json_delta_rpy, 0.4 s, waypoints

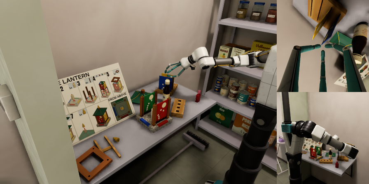R 701 -96 188, 72 24 -65, -36 93 -6, 17, tips 0 -15 199, 13 7 200, -13 8 200. Base. Camera -149 968 808, 64 -58 -50, -67 -74 1

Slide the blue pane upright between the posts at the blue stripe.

{"arm": {"position": {"x": 8.2, "y": 3.0, "z": -43.4}, "rotation": {"roll": 1.2, "pitch": 0.3, "yaw": 0.4}, "thumb": {"thumb_x": 0.0, "thumb_y": -0.2, "thumb_z": 0.1}, "index": {"index_x": 0.2, "index_y": 0.2, "index_z": 0.1}, "middle": {"middle_x": -0.3, "middle_y": 0.2, "middle_z": 0.1}}, "base": {"forward": 0.0, "left": -0.1, "turn_left": 0.0}}
